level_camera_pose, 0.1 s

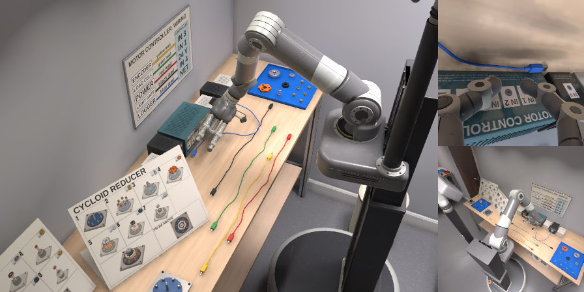R -65 1286 1478, -54 82 -18, -11 -29 -95, 24, tips 0 -25 176, 30 119 162, 0 23 178, -30 124 157. Camera 1346, -1 68 74, 100 1 0
R484821620446582482489471405024t500500500i500500500m500500500r500500500

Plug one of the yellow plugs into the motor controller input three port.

R483826622446582481489471405024i500506494
